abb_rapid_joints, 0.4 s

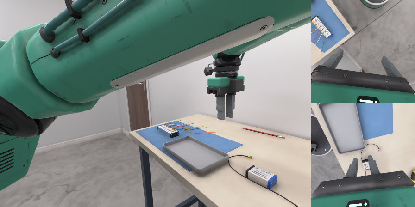R joints 30 108 -31 109 105 -85 -32, 399 -597 160, -1 1 -100, 66 -75 -1, 30. L joints 106 1 -78 60 -81 108 -118, 637 -71 313, 0 0 -100, 0 100 0, 110. Torso joints 532. Camera -103 -509 300, 95 27 -18, 26 -96 -8
T_ROB_R: MoveAbsJ [30.1,107.7,-31.2,108.6,105.0,-85.4,-32.3], vmax, fine, tool0;
T_ROB_R: g_MoveTo 29.6;
T_ROB_L: MoveAbsJ [106.1,0.5,-78.3,60.0,-81.5,108.0,-117.6], vmax, fine, tool0;
T_ROB_L: g_MoveTo 110.0;
Set_torso [532.4];

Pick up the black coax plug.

T_ROB_R: MoveAbsJ [27.5,99.7,-35.3,97.2,97.7,-81.6,-67.3], vmax, fine, tool0;
T_ROB_L: MoveAbsJ [106.1,0.6,-78.3,60.1,-81.4,108.0,-117.5], vmax, fine, tool0;
